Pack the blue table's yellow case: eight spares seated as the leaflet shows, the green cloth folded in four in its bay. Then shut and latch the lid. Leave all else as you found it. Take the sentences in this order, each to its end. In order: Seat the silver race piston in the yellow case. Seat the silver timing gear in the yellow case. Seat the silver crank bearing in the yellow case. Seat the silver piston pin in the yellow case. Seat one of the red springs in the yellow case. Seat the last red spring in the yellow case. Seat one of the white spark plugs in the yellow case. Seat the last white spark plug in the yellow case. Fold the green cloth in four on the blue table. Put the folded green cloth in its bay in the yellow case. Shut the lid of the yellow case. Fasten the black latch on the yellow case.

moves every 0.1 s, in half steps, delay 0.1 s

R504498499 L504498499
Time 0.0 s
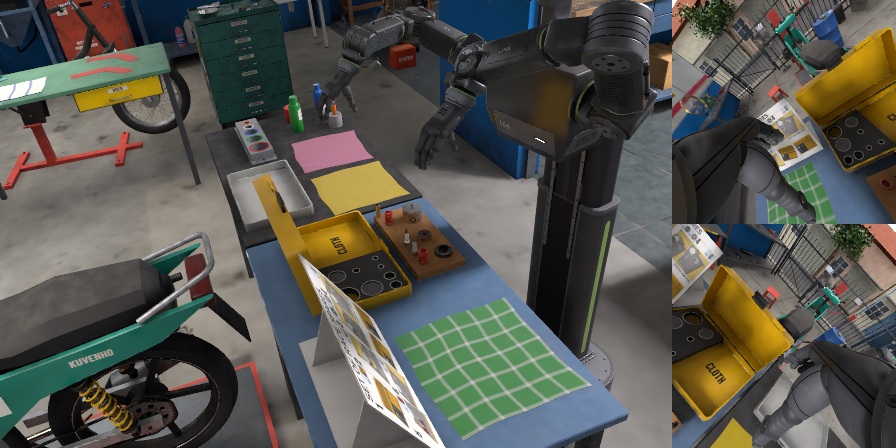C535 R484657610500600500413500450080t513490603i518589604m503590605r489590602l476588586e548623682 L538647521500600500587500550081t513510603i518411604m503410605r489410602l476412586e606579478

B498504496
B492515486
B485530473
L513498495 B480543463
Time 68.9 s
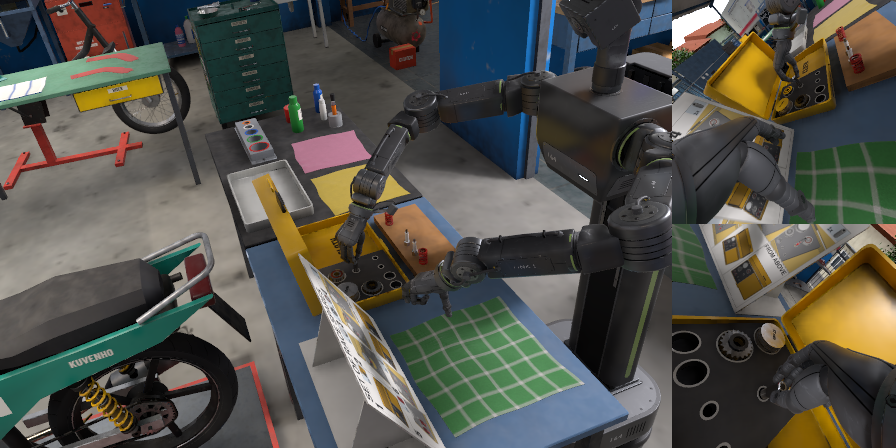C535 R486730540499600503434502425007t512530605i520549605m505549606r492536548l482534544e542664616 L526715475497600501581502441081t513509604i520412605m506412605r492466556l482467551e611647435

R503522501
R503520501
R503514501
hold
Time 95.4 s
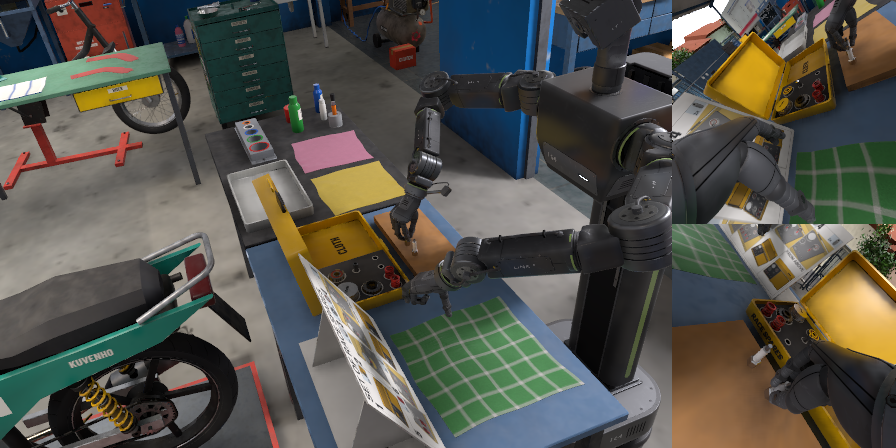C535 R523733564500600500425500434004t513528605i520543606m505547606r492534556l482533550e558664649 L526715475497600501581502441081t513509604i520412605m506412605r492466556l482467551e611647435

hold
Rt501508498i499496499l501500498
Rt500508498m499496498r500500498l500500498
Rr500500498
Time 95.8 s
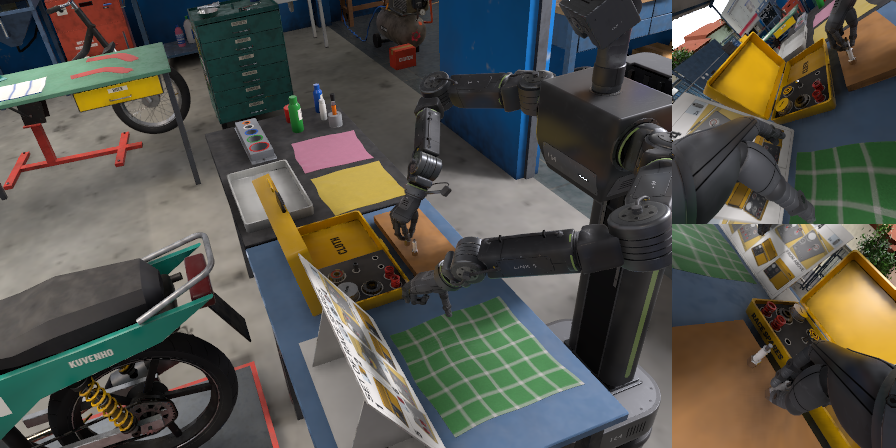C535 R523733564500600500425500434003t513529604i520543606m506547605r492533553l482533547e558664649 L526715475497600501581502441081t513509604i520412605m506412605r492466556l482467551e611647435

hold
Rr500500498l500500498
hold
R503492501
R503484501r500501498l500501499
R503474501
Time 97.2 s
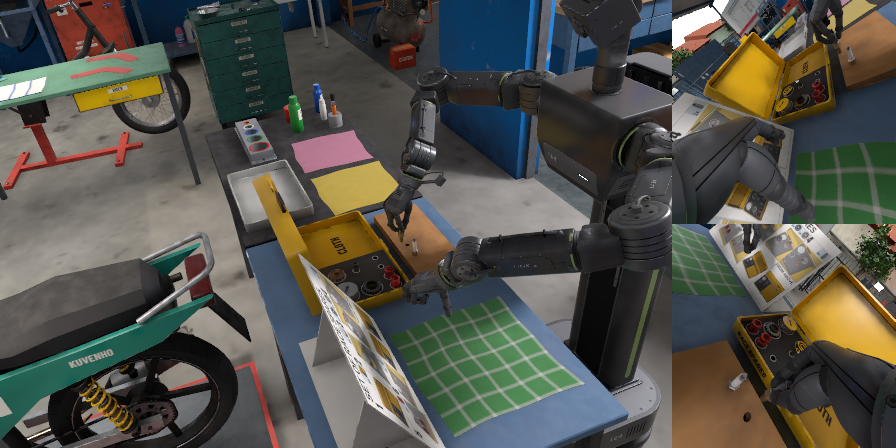C535 R517721558500600500425500434002t513530604i520543606m505547605r492535548l482534544e554659644 L526715475497600500581502441081t513509604i520412605m506412605r492466556l482467551e611647435

R430508421
R449520440e468510427
R470532464
R485532482
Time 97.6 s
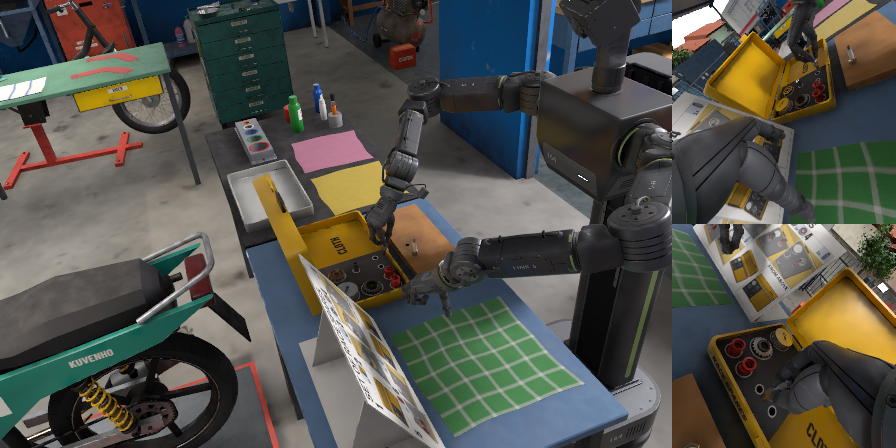C535 R505722544501600500425501434002t513530604i520543606m505547605r492535548l482534544e546660630 L526715475497600501581502441081t513509604i520412605m506412605r492466556l482467551e611647435

hold
R499510498
hold
hold
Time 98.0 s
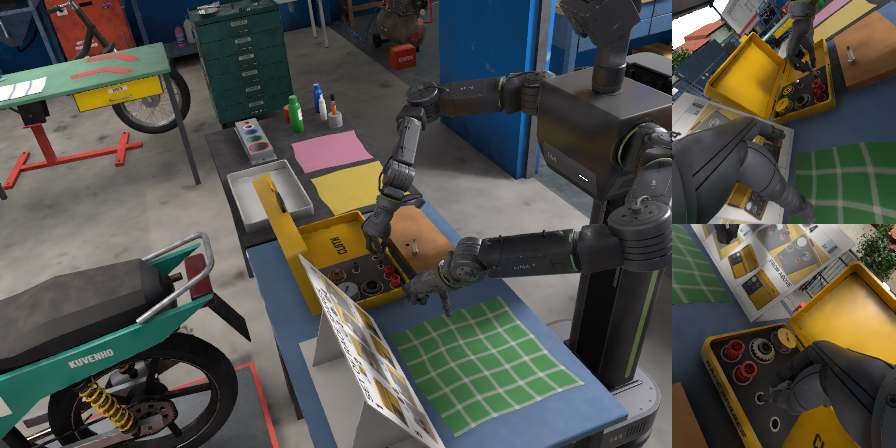C535 R503726542500600500425500434002t513530604i520543606m505547605r492535548l482534544e545662626 L526715475497600501581502441081t513509604i520412605m506412605r492466556l482467551e611647435

hold
R503500501
R501502502497500499500
R500502500497500497500
R500502500495500498500
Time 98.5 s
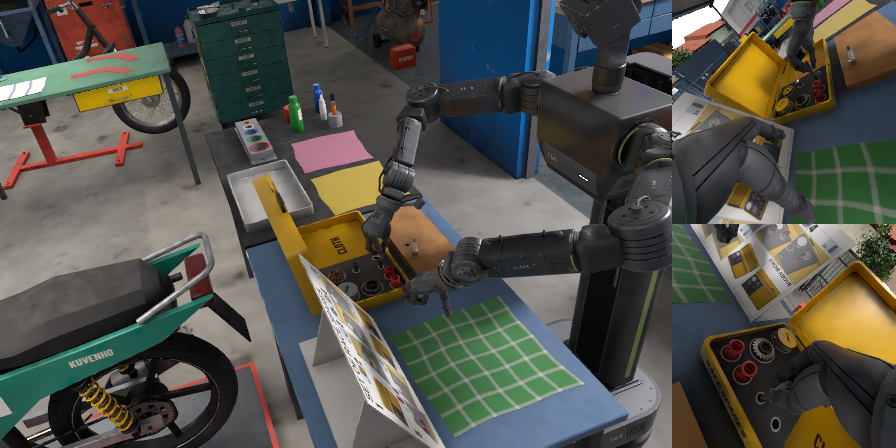C535 R503727542500600499425500434002t513530604i520543606m505547605r492535548l482534544e545662626 L526715475497600501581502441081t513509604i520412605m506412605r492466556l482467551e611647435

R502500499497500497500
R503502501t499507498
R503506501
R503512501
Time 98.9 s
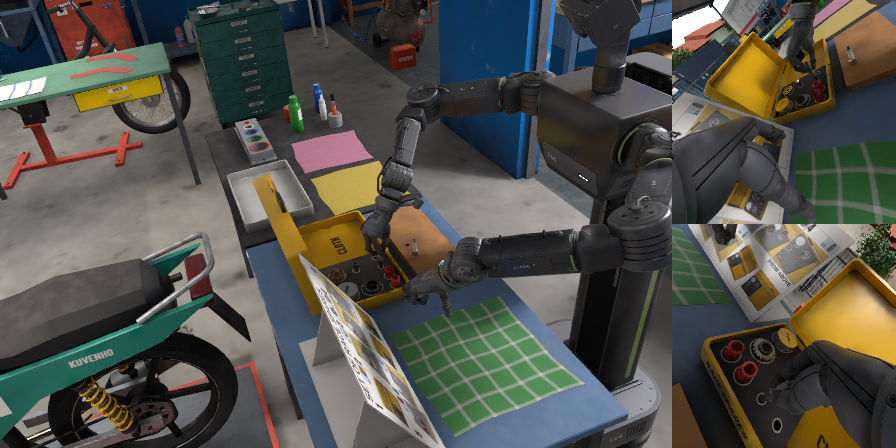C535 R503727542502600498425500434002t513530604i520543606m505547605r492535548l482534544e545663626 L526715475497600501581502441081t513509604i520412605m506412605r492466556l482467551e611647435

R503518501
R503522501
R501522502
R500520500
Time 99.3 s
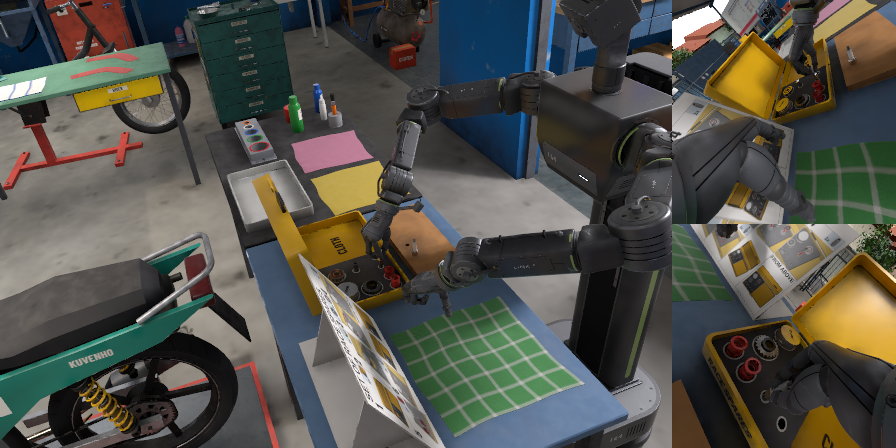C535 R503730542502600498425500434002t512530604i520543606m505547605r492535548l482534544e545664626 L526715475497600501581502441081t513509604i520412605m506412605r492466556l482467551e611647435

R502514499
hold
hold
R503498501
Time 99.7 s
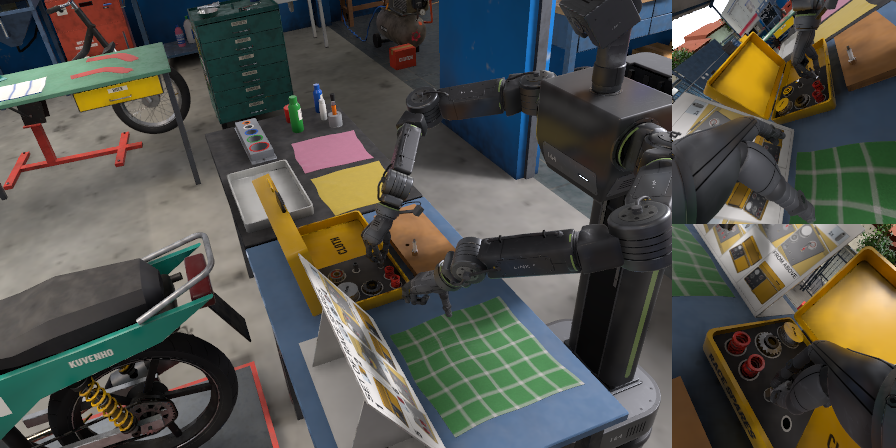C535 R503733542502600498425500434002t512530604i520543606m505547605r492535548l482534544e545665625 L526715475497600501581502441081t513509604i520412605m506412605r492466556l482467551e611647435

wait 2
Rt500504499i500499499m500498499
Rt501500500i500499500m500499500
Rt500499500i500501500m500501500
Rt500498500i500502500m500502500
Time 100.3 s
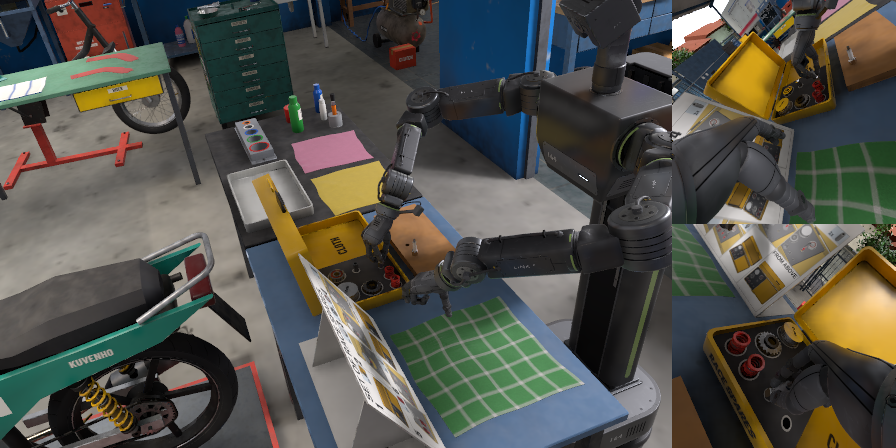C535 R503733542502600498425500434004t513529605i521543606m505548606r492535548l482534544e545665625 L526715475497600501581502441081t513509604i520412605m506412605r492466556l482467551e611647435

Rt499498500i500503500m500503500
Rt500498500i500506501m500503500
Rt500492500i501515500m500508500r500499502l500500501
Rt500493500i501516501r500499504
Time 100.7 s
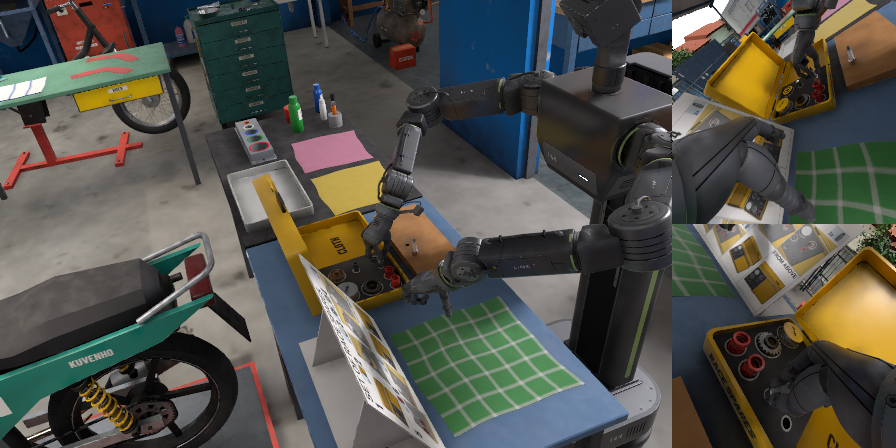C535 R503733542502600498425500434008t512526605i519544606m505551606r492535548l482534544e545665625 L526715475497600501581502441081t513509604i520412605m506412605r492466556l482467551e611647435

Rt500496500i500514500r500499503l500499504
Ri500506499
Rr500500502
Ri500499499l501499502
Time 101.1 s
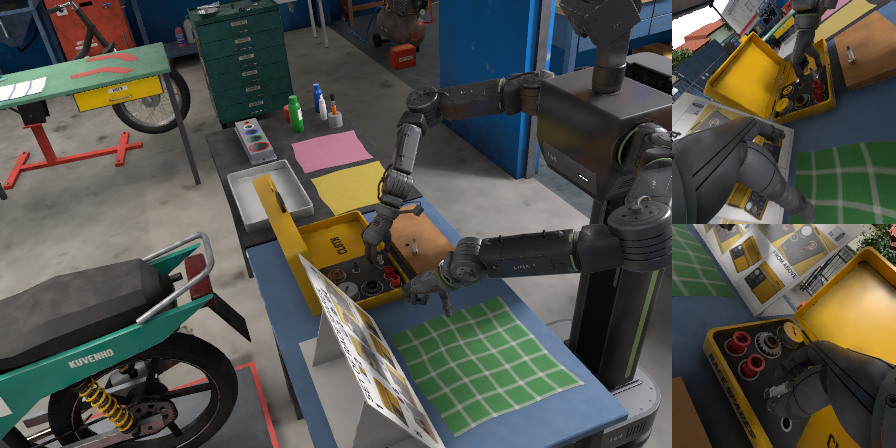C535 R503733542502600498425500434024t512521605i520558606m505557606r492534552l482533548e545665625 L526715475497600501581502441081t513509604i520412605m506412605r492466556l482467551e611647435

Rl501500501
Rr500500502l501500501
R503492501l500500501
R503478501r500500502
R503454501
R505428502
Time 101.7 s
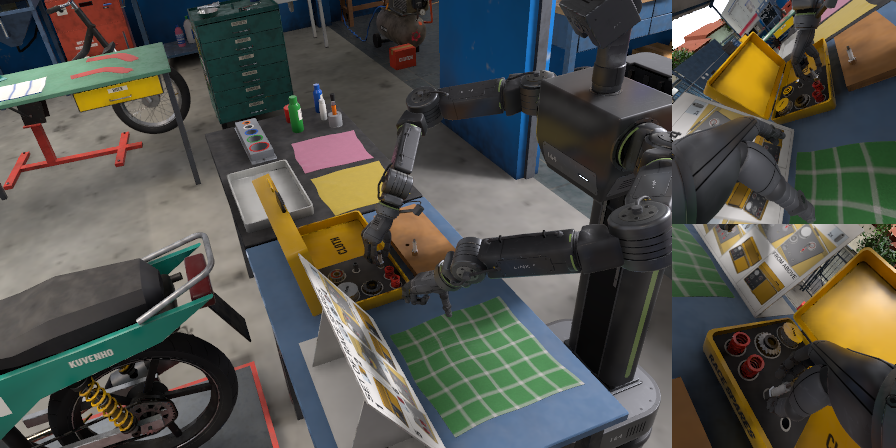C535 R503732542502600498425500434024t512521605i520558605m505557606r492534555l482533550e545665626 L526715475497600501581502441081t513509604i520412605m506412605r492466556l482467551e611647435

R522412509e504458524
R547410519501500502500e511456536
R575428531e518462551
R598456542503500503500
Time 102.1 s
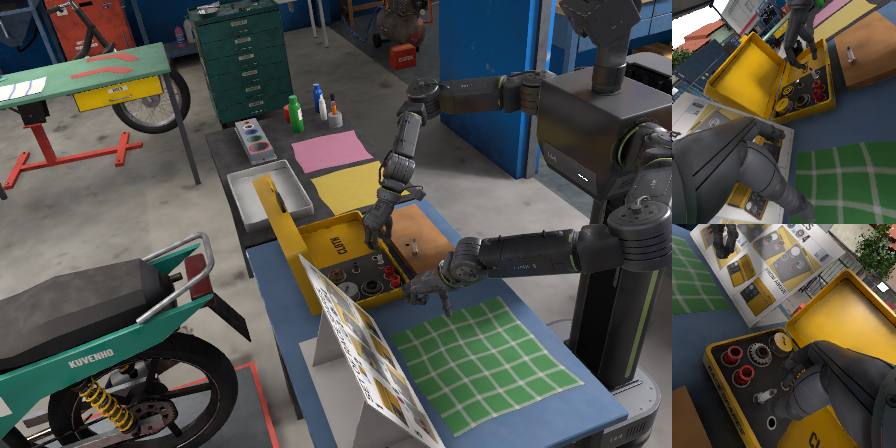C535 R505719543502600497425500434024t512521605i520558605m505557606r492534555l482533550e546659629 L526715475497600501581502441081t513509604i520412605m506412605r492466556l482467551e611647435

R605488545505500502500
R601512540
R580530533
R552538520502498499500
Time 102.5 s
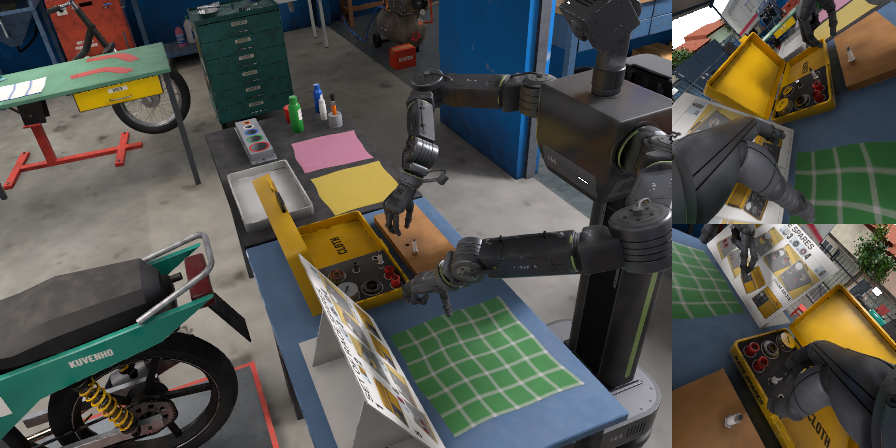C535 R520715549499600499425499434024t512521605i520558605m505557606r492534555l482533550e550657639 L526715475497600501581502441081t513509604i520412605m506412605r492466556l482467551e611648435

R527534510
hold
hold
R503502501
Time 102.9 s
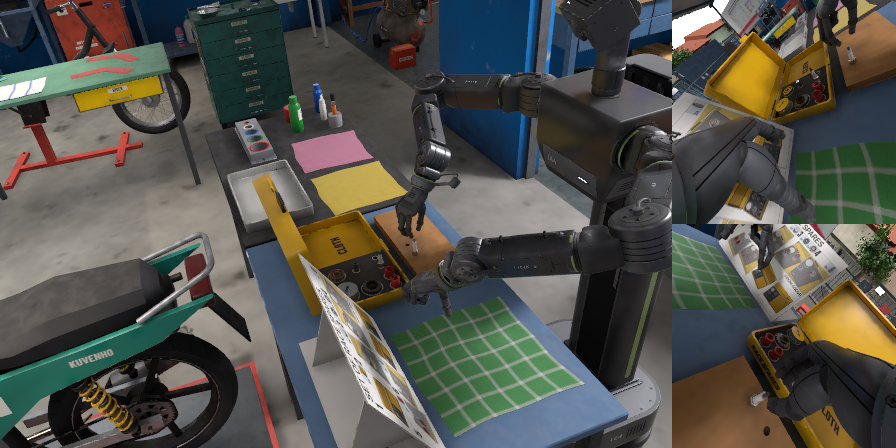C535 R527720552500600500425500434024t512521605i520558605m505557606r492534555l482533550e552660641 L526715475497600501581502441081t513509604i520412605m506412605r492466556l482467551e611648435

hold
hold
R503512501500502500500
R504528501
R504546501
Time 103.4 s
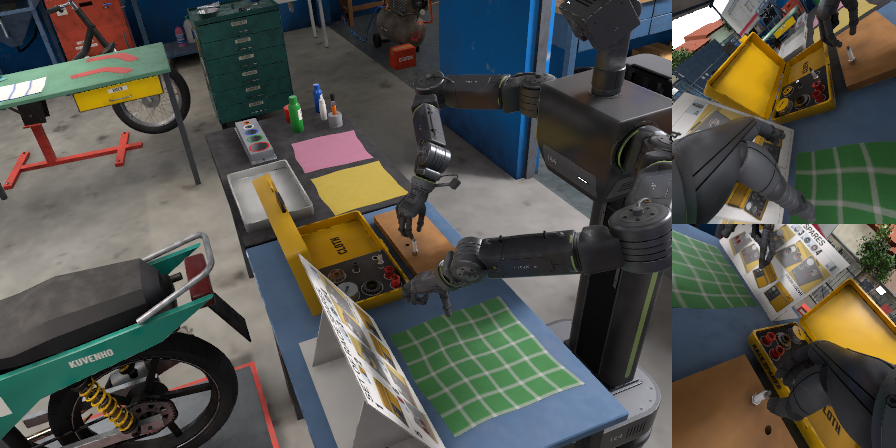C535 R527721552500600500425500434024t512521605i520558605m505557606r492534555l482533550e552660641 L526715475497600501581502441081t513509604i520412605m506412605r492466556l482467551e611648435

R504556501
R503556501
R503548501
R503530501
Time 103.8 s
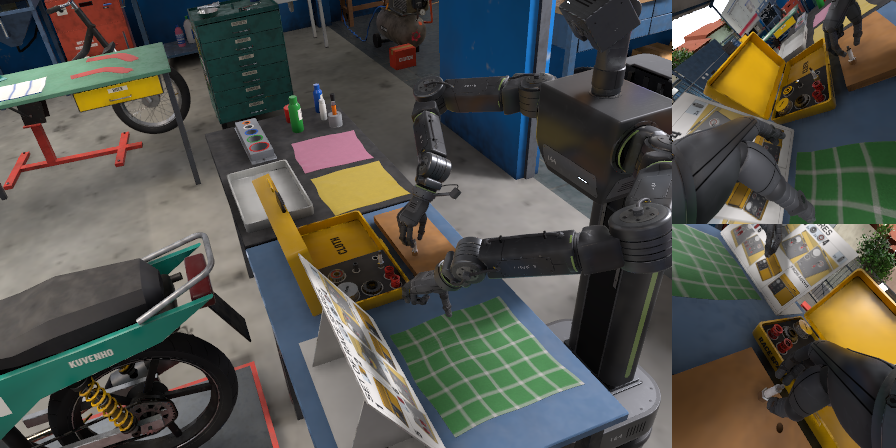C535 R527729552500600500425500434024t512521605i520558605m505557606r492534555l482533550e552665640 L526715475497600501581502441081t513509604i520412605m506412605r492466556l482467551e611648435

hold
hold
hold
R503500501
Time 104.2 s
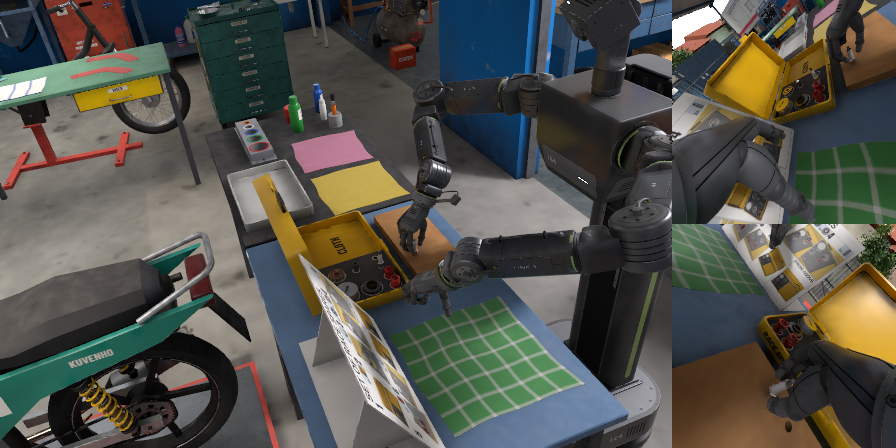C535 R527733552500600500425500434024t512521605i520558605m505557606r492534555l482533550e552667640 L526715475497600501581502441081t513509604i520412605m506412605r492466556l482467551e611648435

Rt500506500i500494500m500494500
hold
Ri500494500m500494500
Rt500506500i500494500m500494500
Rt500505500i500494500m500494500
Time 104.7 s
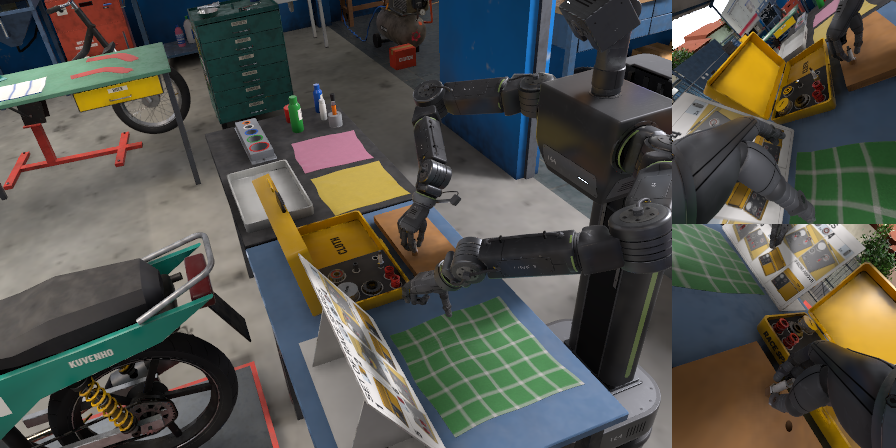C535 R527733552500600500425500434012t512527605i520552606m505551606r492534555l482533550e552667640 L526715475497600501581502441081t513509604i520412605m506412605r492466556l482467551e611648435

Rt500505500i500494500m500494500
Rt500506499i500493499m500494499
Rt501504499i499498499m500498499
Rt501508497i499497498m500497497r500500499l500501499
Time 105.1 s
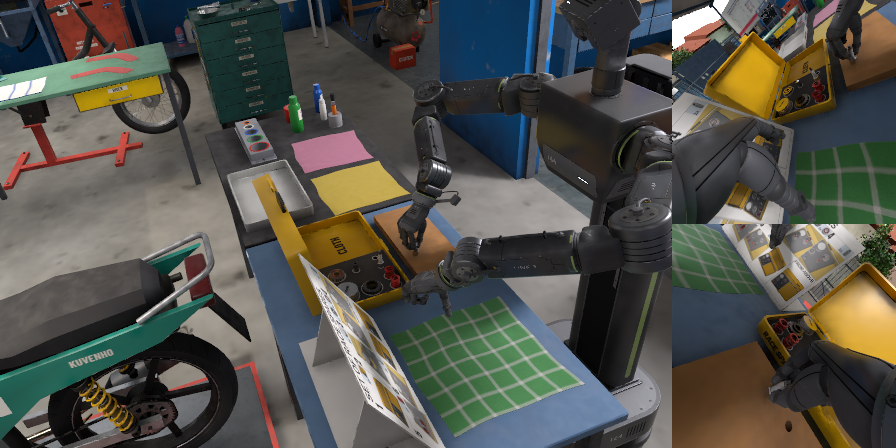C535 R527733552500600500425500434004t512530605i521546606m505546606r492534555l482533550e552667640 L526715475497600501581502441081t513509604i520412605m506412605r492466556l482467551e611648435

Rt501509496m500496497r500500497l501500498
Rt501509497i499496499m500496498
Rt501507498l501500498
Ri499495498r500500498l500500498
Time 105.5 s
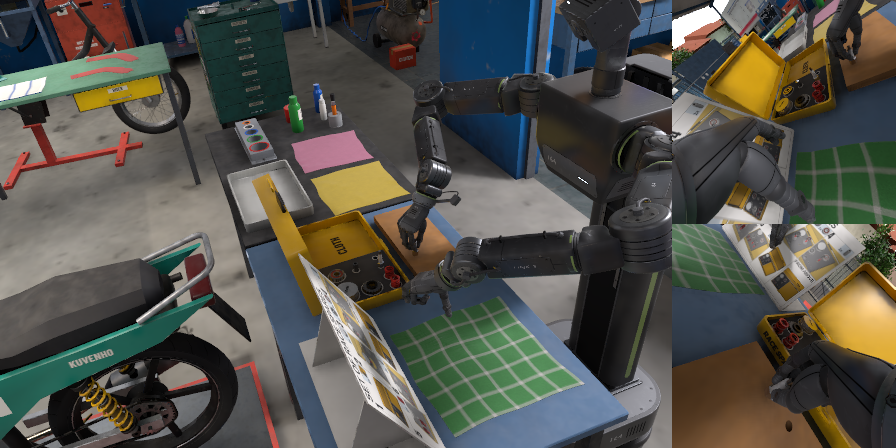C535 R527733552500600500425500434003t513531604i521547606m505547605r492534553l483533548e552667640 L526715475497600501581502441081t513509604i520412605m506412605r492466556l482467551e611648435

hold
hold
R502490499t500506498i499498499m500497498r500501498l500501498
R502480499m500497499l500501499
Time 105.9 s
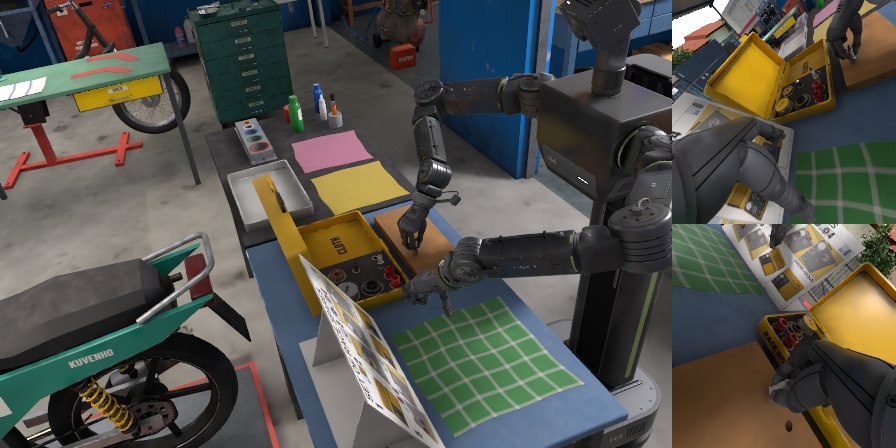C535 R527733552500600500425500434003t513531604i521547605m505546605r492534551l482533546e552667640 L526715475497600501581502441081t513509604i520412605m506412605r492466556l482467551e611648435

R502470499
R501466502i499497499m500497499
R496456501
R487450500e496468499
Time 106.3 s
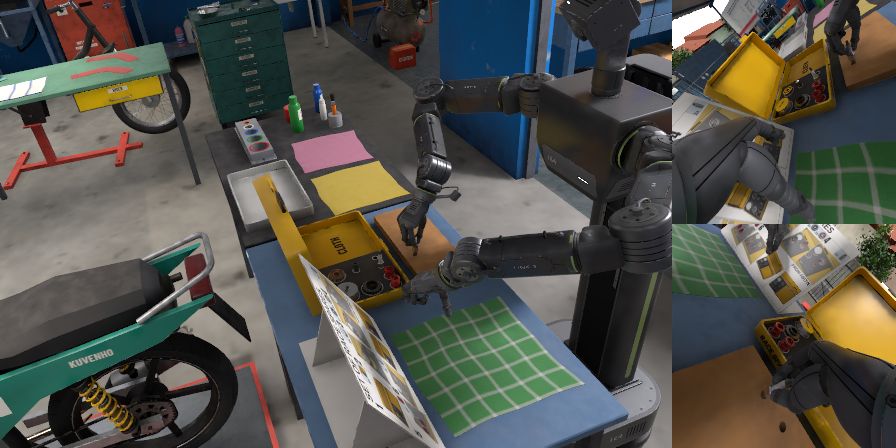C535 R527729552500600500425500434003t513531604i520547605m505547606r492535550l482534545e552665641 L526715475497600501581502441081t513509604i520412605m506412605r492466556l482467551e611648435

R458450500
R426458501i499496499
R396472501t500507498m499496498l500501499
R384484501i499495499r499501499
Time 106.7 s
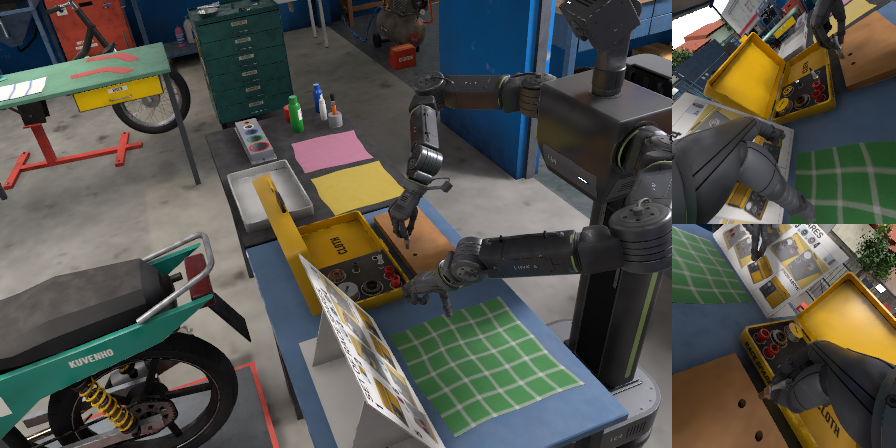C535 R519722552500600500425500434003t513531604i520547605m506547606r492535550l482534545e552660640 L526715475497600501581502441081t513509604i520412605m506412605r492466556l482467551e611648435

R392502500500500500500
R410516502m500496498l500500499
R441528502
R468534501
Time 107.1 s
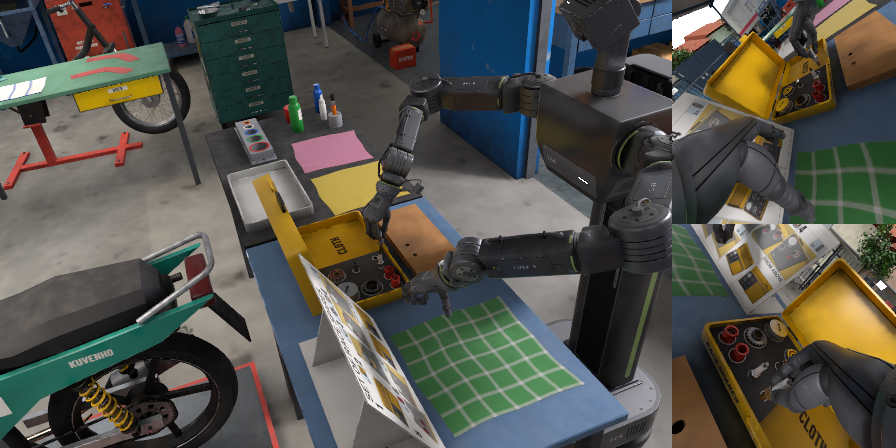C535 R502722552501600500425501434003t512531604i520547606m505546605r491536549l482535544e549659636 L526715475497600501581502441081t513509604i520412605m506412605r492466556l482467551e611648435

R488526502
hold
Rt501505499i499497499m500497499l500500501
R502500499
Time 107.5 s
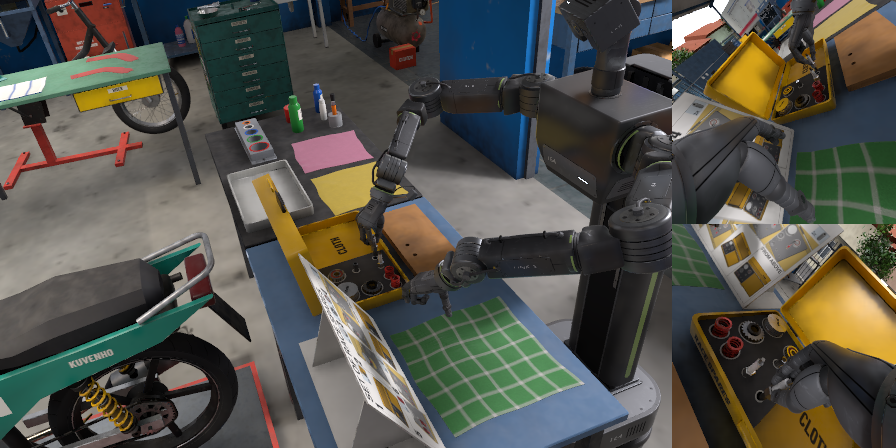C535 R499726552500600500425500434003t512531604i520547606m505546605r491536549l482534544e548662633 L526715475497600501581502441081t513509604i520412605m506412605r492466556l482467551e611648435

Rr500499501
Rm500498499
hold
R502500499496500499500
R500500500
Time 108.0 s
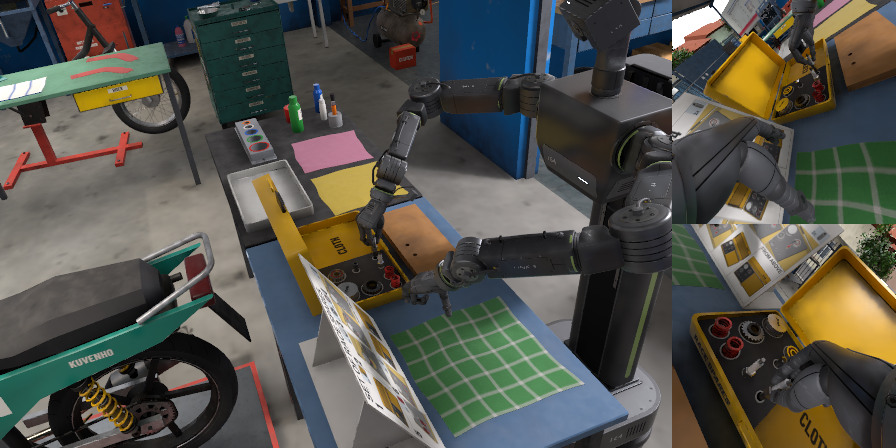C535 R499726552500600500425500434003t513530605i520547606m505546606r491535550l481534545e548662633 L526715475497600501581502441081t513509604i520412605m506412605r492466556l482467551e611648435

R500500500
hold
hold
R504500501
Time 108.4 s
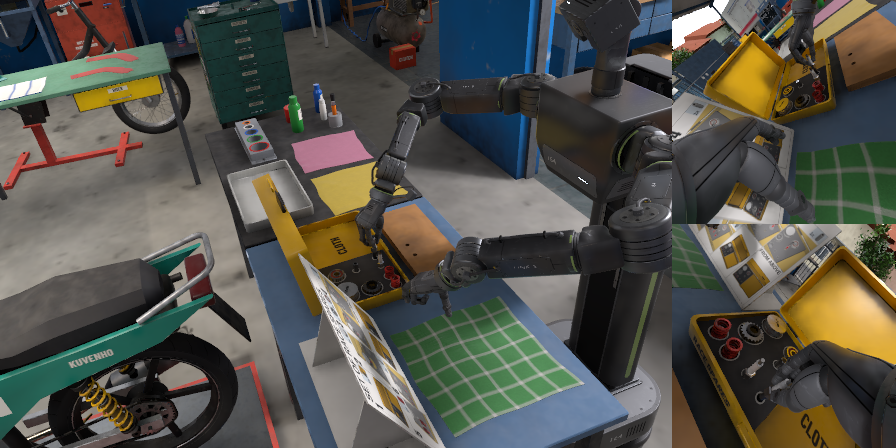C535 R499727552501600498425499434003t513531605i520547606m505547606r491535550l481534545e548662634 L526715475497600501581502441081t513509604i520412605m506412605r492466556l482467551e611648435

R504502501
R504508501
R503514501
R503518501
R502520499e497506492
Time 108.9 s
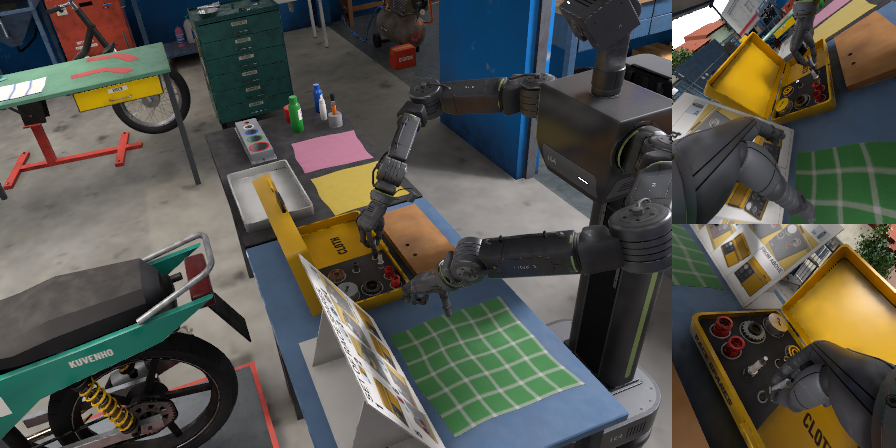C535 R499728552501600498425499434003t513531605i520547606m505547606r491535550l481534545e548663634 L526715475497600501581502441081t513509604i520412605m506412605r492466556l482467551e611648435

R502522499e497506492
R502520499e497504492
R503514501
hold
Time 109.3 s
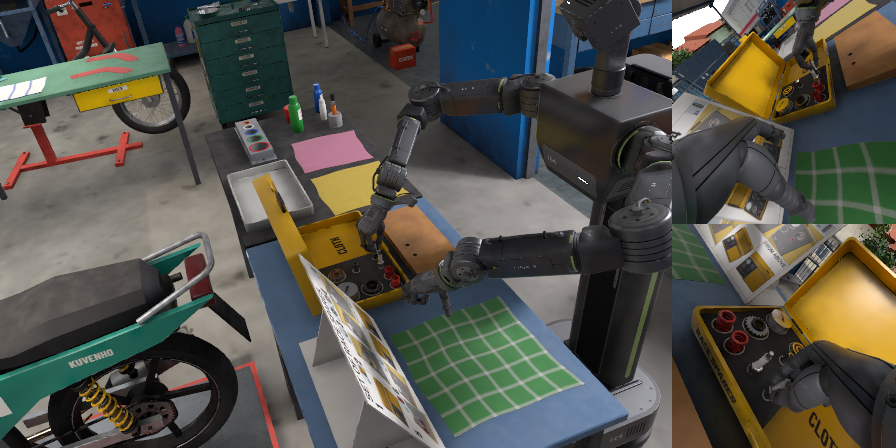C535 R499732552501600498425499434003t513531605i520547606m505547606r491535550l481534545e548664633 L526715475497600501581502441081t513509604i520412605m506412605r492466556l482467551e611648435

hold
Rt500506498
hold
hold
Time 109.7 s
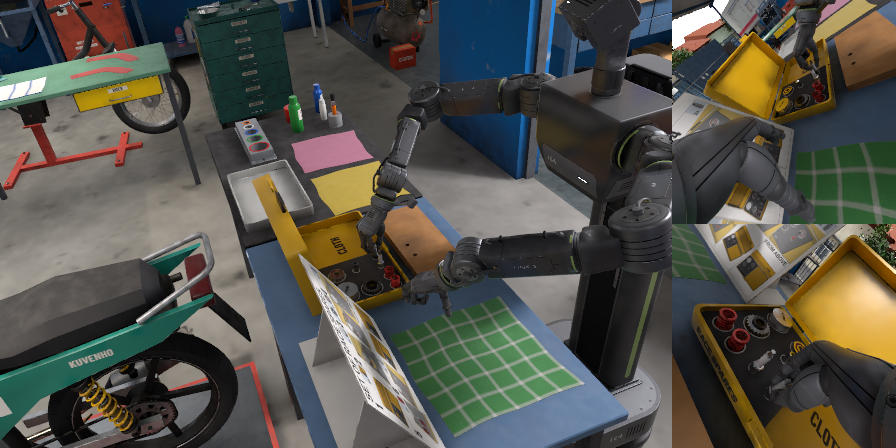C535 R499733552501600498425499434003t512531605i520547606m505547606r491535550l481534545e548664633 L526715475497600501581502441081t513509604i520412605m506412605r492466556l482467551e611648435

Rt500503499i500499499m500499499 L503500514500496500500t500492501i500505501m500506501
R502496499t500499500i500499500m500499500 L504502528500492500500t500486501i500511501m500512501
R503484501i500501500m500501500 L506506553499484498500t500487500i500512500m500512500
R503468501t500498500i500502500m500502500 L508510576499476498500t500490499i500510499m500511499
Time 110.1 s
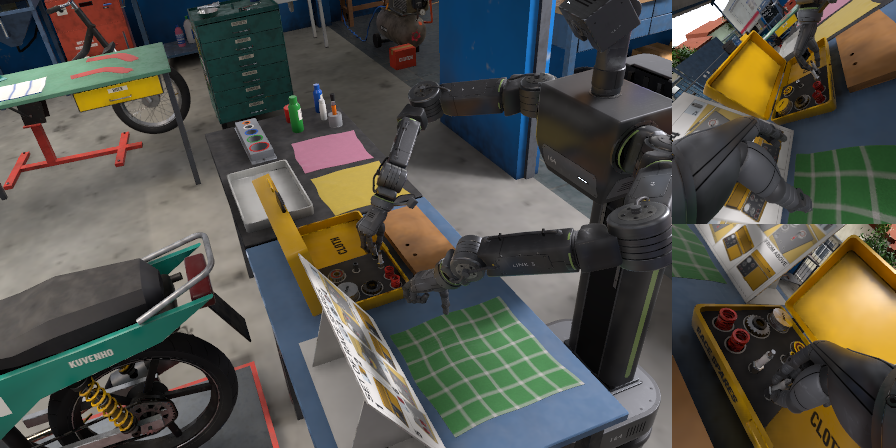C535 R499733552501600498425499434005t512530605i521547606m505547606r491535550l481534545e548664633 L526715477498600501582502444067t513499605i520420606m505420606r492466556l482467551e611647436

R503446501t500498500i500503500m500503500 L510512588499472498500t500490499i500509499m500511499e459472534
R504434501t501500500i499500500m500500499 L509512592499470498500t500493500i500505500m500505500e457488534
R515430501500504500500t500495500i500505500m500505500r500500501l500500501 L508510578501474497500t500495500i500506500m500505500e462500530
R532438501500508500500t500490500i500510500m500510500r500499502l501499502 L506506557501480497500t500494500i500503500e470506523
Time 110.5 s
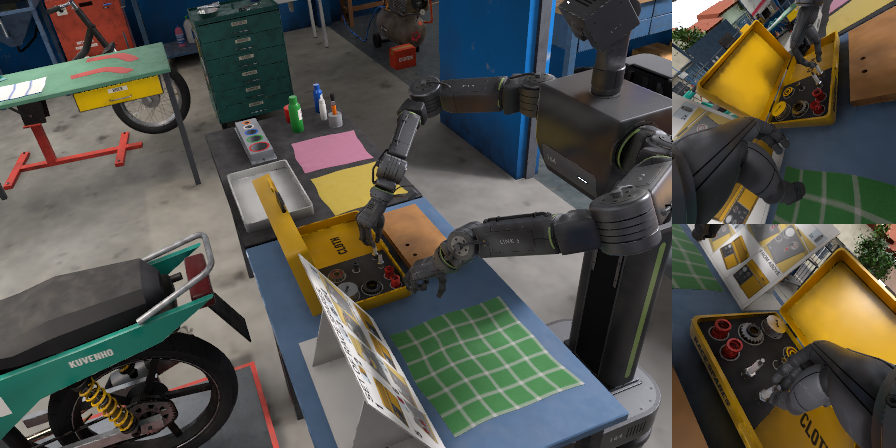C535 R500725552501600498425499434008t512528605i520549606m505549605r491535550l481534545e548661634 L527717491499600499590500456046t513489604i520430605m505431605r492466556l482467551e605643440

R566458506502518499500t500485500i500515500m500515500r500499504l501499503 L505504532t501477496i499511499m500511498r500500498l501500498e482504515
R595478511502526499500i500513500m500513500r500499504l500500502 L503500516t500497500i500502500m500502500r500500499l500500499
R615492512502532499500r500500503l500500501 Lt500505500r500500501
R615496512502534499500l500500501 Lr500500501l500500501
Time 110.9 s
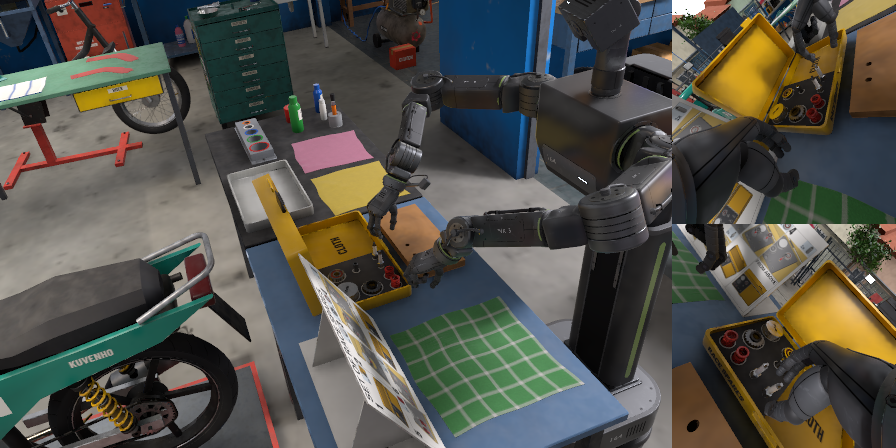C535 R510718553500600499418500442037t512515605i520564606m505564606r491534554l482534548e550658638 L528718497500600500593500462027t513477603i520437605m505437604r492466555l482467549e602643443

R597496510502528499500r500500501l500500501e505502507 Lt500507501
R572498506502520499500l500500501e501502502
R544500504502512499500l500500501
hold
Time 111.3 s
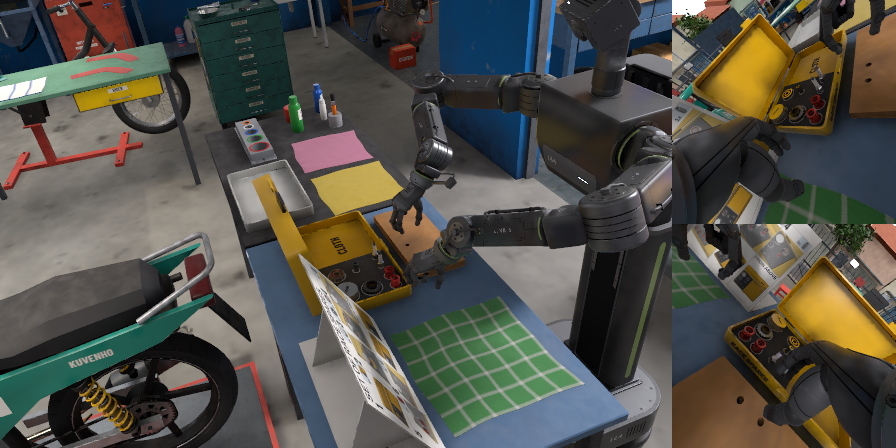C535 R525718555500600499410500456040t512513605i520566606m505566606r491534555l481534549e552660641 L528718497500600500593500462040t513487605i520435605m505434605r492466556l482467550e601643443

hold
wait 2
R503494501 L503494501
R502480499e499482498 L503482501e498484501
R502464499e499464498 L503464501e498468501
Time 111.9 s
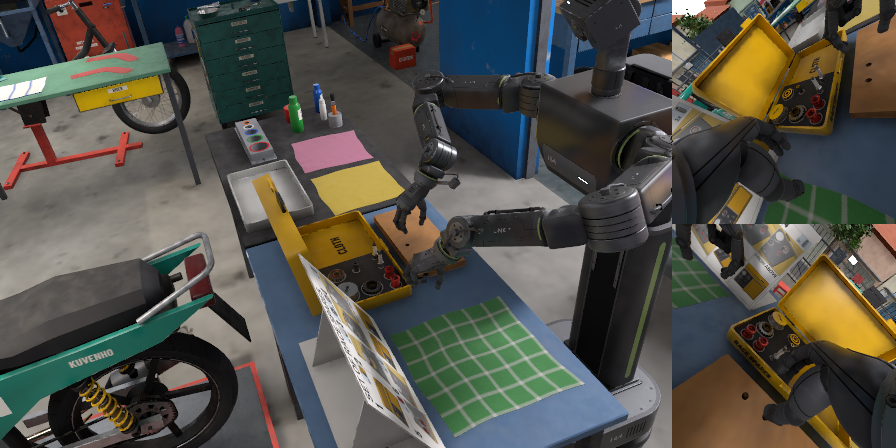C535 R526718555500600500410500457040t512513605i520566606m505566606r491534555l481534549e551660640 L528718497500600500593500462040t513487605i520435605m505434605r492466556l482467550e601643443

R502452499e499452498 L502454499e498456501
R503456501e499456498 L504456499e498458501
R503470501e499470498 L504470499e500474500
Le497486503
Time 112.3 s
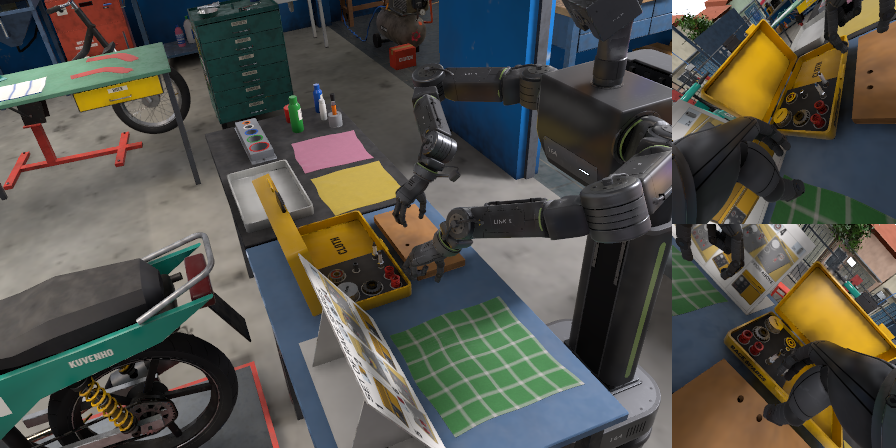C535 R526711555500600500410500456040t512513605i520566606m505566606r491534555l481534549e552653640 L528712497500600500593500462040t513487605i520435605m505434605r492466556l482467550e601637443

hold
R502498499
hold
L503498501
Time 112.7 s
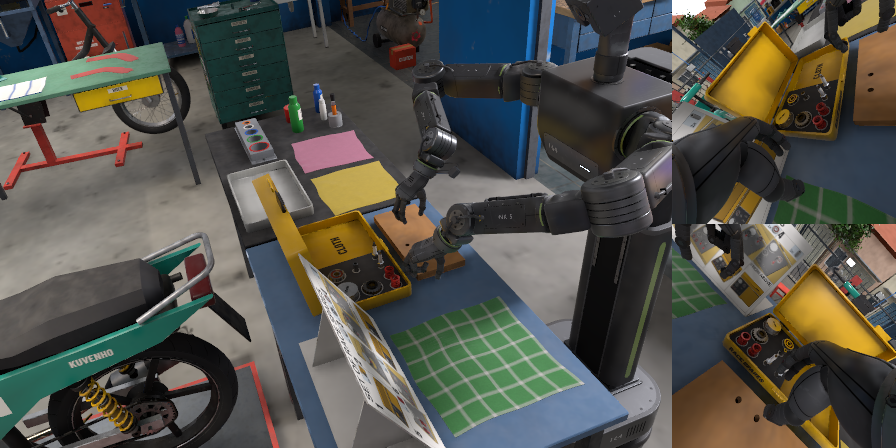C535 R526710555501600500410500457040t512513605i520566606m505566606r491534555l481534549e552651640 L528710497500600500593500462040t513487605i520435605m505434605r492466556l482467550e602635443

hold
B498502503
B492509513
B482519530
B471530547
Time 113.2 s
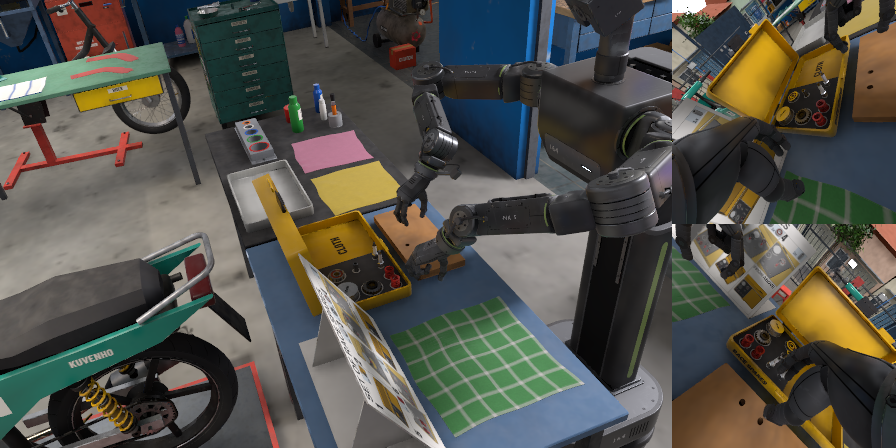C535 R528710552501600499411501454040t512513605i520566606m505566606r491534555l481534549e552651638 L531711493501600500593499464040t513487605i520435605m505434605r492466556l482467550e604635442

B462537559
B458542565
B458542566
B462539562
